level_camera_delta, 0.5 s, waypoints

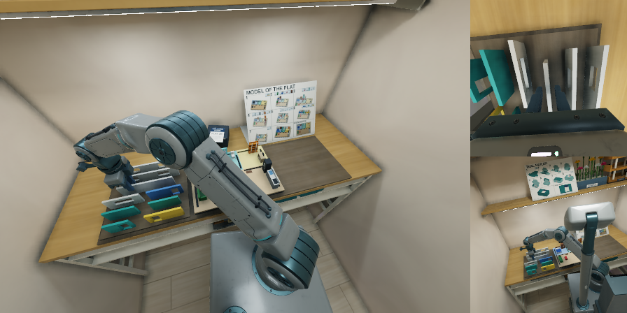R -427 566 331, 0 100 0, -26 0 97, 24. Base. Camera 645, 0 76 65, 100 0 0

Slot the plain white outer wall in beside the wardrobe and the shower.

R501514500500500501483 B500500500
